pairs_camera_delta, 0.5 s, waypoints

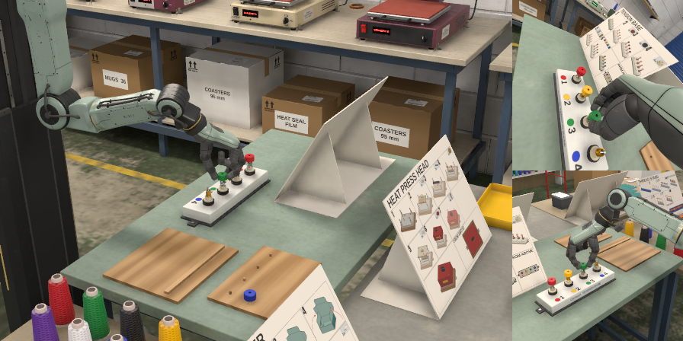R -93 7 2034, 1 90 44, 95 -14 26, 19, tips 19 37 148, 31 75 150, 8 76 150, -13 50 69. Base. Camera 988, -2 -90 -43

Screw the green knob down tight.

position x=+0 y=+0 z=+1 rotation rx=+0.3 ry=+29.2 rz=+13.8 grip=-15 thumb thumb_x=+1 thumb_y=+9 thumb_z=-2 index index_x=-1 index_y=-6 index_z=-2 middle middle_x=+0 middle_y=-5 middle_z=-2 ring ring_x=+0 ring_y=+0 ring_z=-1 | base forward=+0 left=+0 turn_left=+0.0
